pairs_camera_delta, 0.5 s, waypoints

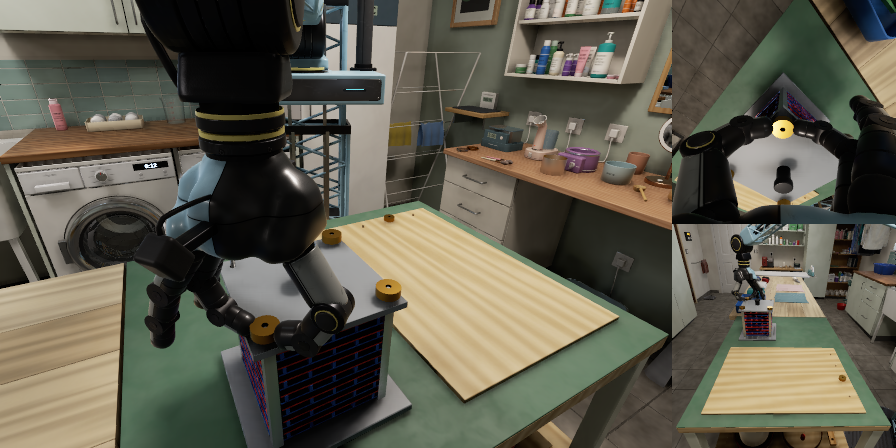R -67 104 331, -1 90 44, -93 -17 32, 22, tips 0 -25 158, 30 94 176, 0 20 160, -30 95 176. Base. Camera 413, 1 -90 -44

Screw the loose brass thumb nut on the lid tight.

position x=+1 y=+0 z=+0 rotation rx=+0.6 ry=-32.0 rz=-15.9 grip=+6 thumb thumb_x=+0 thumb_y=-5 thumb_z=+0 index index_x=+0 index_y=+1 index_z=+0 middle middle_x=+0 middle_y=+3 middle_z=+0 ring ring_x=+0 ring_y=+1 ring_z=+0 | base forward=+0 left=+0 turn_left=+0.0
